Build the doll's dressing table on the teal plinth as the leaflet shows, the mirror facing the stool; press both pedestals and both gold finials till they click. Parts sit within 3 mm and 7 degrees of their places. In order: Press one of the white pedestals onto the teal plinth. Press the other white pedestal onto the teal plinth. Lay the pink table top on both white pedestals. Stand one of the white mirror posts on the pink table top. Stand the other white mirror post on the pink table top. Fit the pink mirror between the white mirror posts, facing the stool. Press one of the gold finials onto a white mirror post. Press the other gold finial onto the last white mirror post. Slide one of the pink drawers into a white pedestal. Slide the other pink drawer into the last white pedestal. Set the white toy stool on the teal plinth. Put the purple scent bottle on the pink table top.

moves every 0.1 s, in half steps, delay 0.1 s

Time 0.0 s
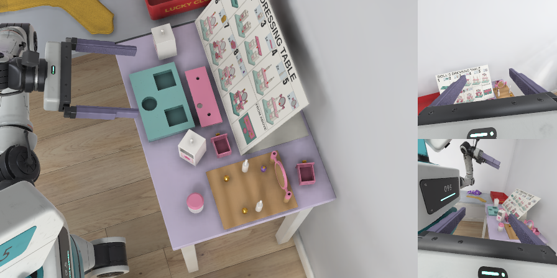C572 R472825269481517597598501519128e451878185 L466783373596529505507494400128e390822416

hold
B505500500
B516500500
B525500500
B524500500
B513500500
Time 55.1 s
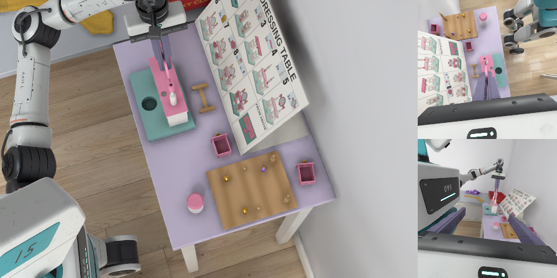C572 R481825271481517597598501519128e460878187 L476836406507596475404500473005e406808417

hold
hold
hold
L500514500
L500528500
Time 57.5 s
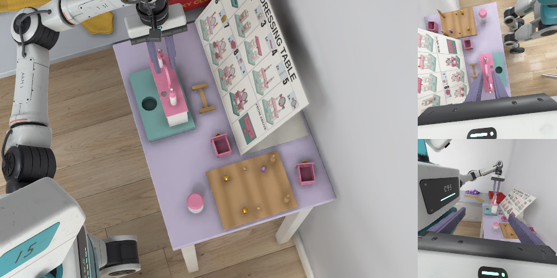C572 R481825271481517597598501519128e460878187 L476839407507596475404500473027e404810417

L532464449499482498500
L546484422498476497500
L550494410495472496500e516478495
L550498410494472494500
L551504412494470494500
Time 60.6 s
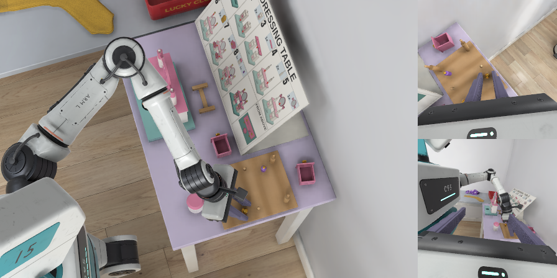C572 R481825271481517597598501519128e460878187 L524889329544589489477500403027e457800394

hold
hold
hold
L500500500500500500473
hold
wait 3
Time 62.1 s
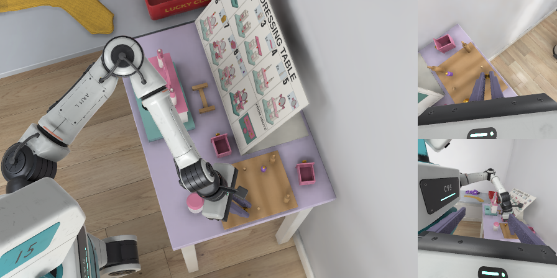C572 R481825271481517597598501519128e460878187 L525886329544589489477500403014e456799395

L493454535501486502500
L487464567501474502500
L481468587500468500500
L479468595500464500500e442492536
L479466595500462500500e444492530
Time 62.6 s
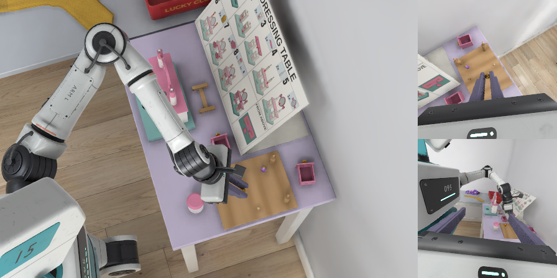C572 R481825271481517597598501519128e460878187 L522874342545589497493500400014e446794401

L475464593501462502500e445500529
L472466595501462502500e446502527
L471464593503464501500
L467464591503464501500
L464464590501462502500
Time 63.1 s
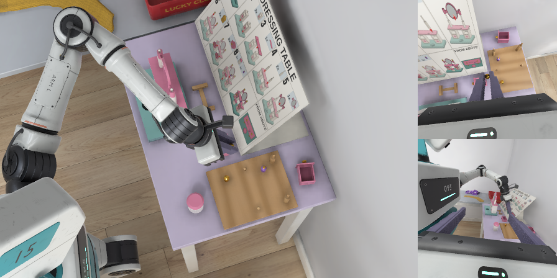C572 R481825271481517597598501519128e460878187 L515865368544589512528499404014e430794409

L462462590501462502500
L461462588503462501500
L458464587503462501500
L455464587501462502500
L452462586500462500500
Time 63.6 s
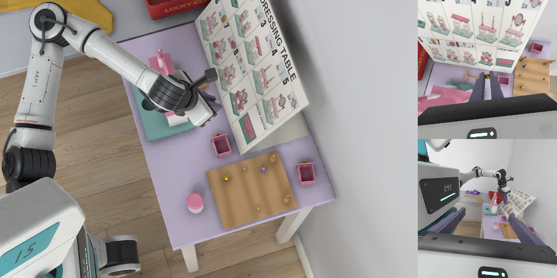C572 R481825271481517597598501519128e460878187 L504855392537589527559500419014e416800415

L451462585503462501500
L449464581503464501500
L448466575503464501500
L445466567501462502500
L443468557501462502500
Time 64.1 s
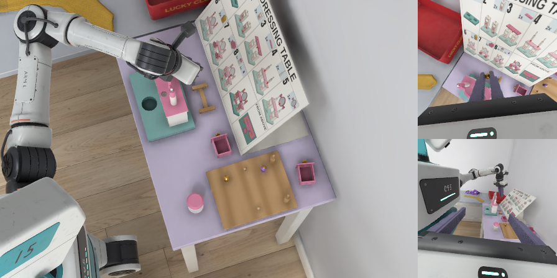C572 R481825271481517597598501519128e460878187 L490845414526589537583499444014e406806417

L440474540503464501500
L438482522503466501500
L451490505501474502500
L464496492501484502500e489494497
L478498490501490502500e487488498
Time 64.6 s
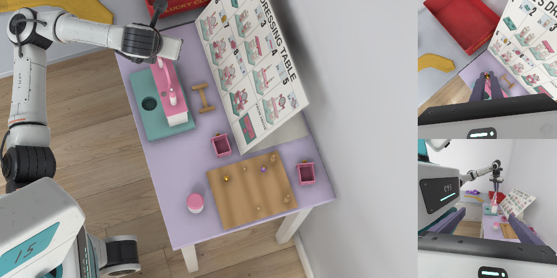C572 R481825271481517597598501519128e460878187 L474839423513589544596500473014e402810417

L490498495
hold
hold
hold
L498504501499500498500
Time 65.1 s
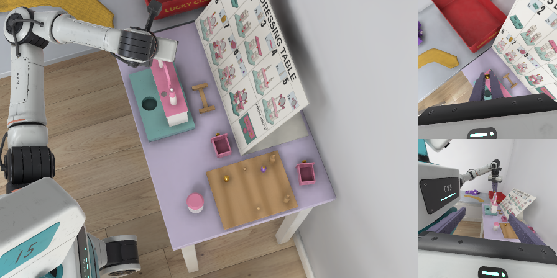C572 R481825271481517597598501519128e460878187 L472839422510589545597501477014e401809417

L498510501
L498512501
L500510500
L500510500
L500512500
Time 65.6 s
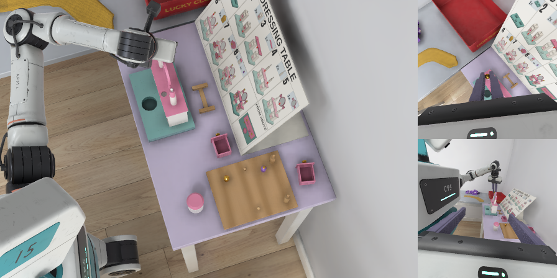C572 R481825271481517597598501519128e460878187 L471841422511589544597500477014e400811417

hold
hold
L500504500
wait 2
L500508500
L500514500
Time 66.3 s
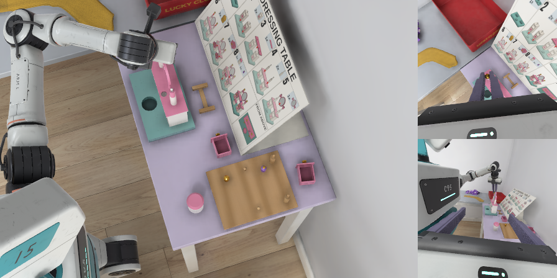C572 R481825271481517597598501519128e460878187 L471842422511589545597500477014e400811417

L500518500
L500522500
L500522500
L500520500
L499514503
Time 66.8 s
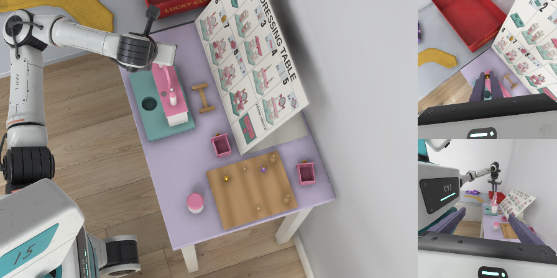C572 R481825270481517597598501519128e460878187 L471843421511588546597499477014e399812417

L499506503
L500504500
hold
hold
L500504500498500501511
hold
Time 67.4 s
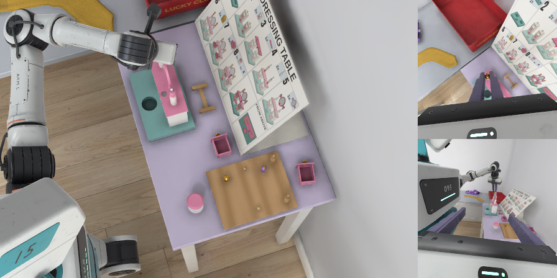C572 R481825271481517597598501519128e460878187 L471843422511589545597500477014e400811417

hold
hold
hold
hold
hold
hold
